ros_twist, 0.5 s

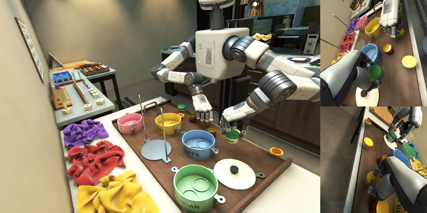R 323 269 31, 0 1 -100, 17 99 1, 4, tips 17 33 104, 18 61 106, 6 43 74, -10 40 66, -21 39 60. L 353 473 100, 0 1 -100, -64 77 0, 28, tips 15 -18 124, 15 -78 126, 6 -44 67, -10 -42 60, -22 -40 54. Base. Camera 768 867 488, -31 -85 -43, -92 38 -10

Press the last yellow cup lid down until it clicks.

right_twist: {linear: {x: 0.000, y: 0.001, z: 0.019}, angular: {x: 0.00, y: 0.00, z: 0.00}}
right_gripper: {position: 0.003}
right_thumb: {thumb_x: 0.001, thumb_y: 0.004, thumb_z: -0.002}
right_index: {index_x: 0.001, index_y: -0.004, index_z: -0.002}
right_middle: {middle_x: 0.001, middle_y: 0.000, middle_z: -0.006}
right_ring: {ring_x: 0.000, ring_y: 0.000, ring_z: -0.006}
right_little: {little_x: 0.000, little_y: 0.000, little_z: -0.005}
left_twist: {linear: {x: 0.197, y: 0.078, z: 0.040}, angular: {x: -0.02, y: 0.01, z: -0.27}}
left_gripper: {position: 0.013}
left_thumb: {thumb_x: 0.000, thumb_y: 0.000, thumb_z: 0.000}
left_index: {index_x: 0.000, index_y: 0.000, index_z: 0.000}
left_middle: {middle_x: 0.000, middle_y: 0.000, middle_z: 0.000}
left_ring: {ring_x: 0.000, ring_y: 0.000, ring_z: 0.000}
left_little: {little_x: 0.000, little_y: 0.000, little_z: 0.000}
cmd_vel: {linear: {x: 0.000, y: 0.000}, angular: {z: 0.000}}
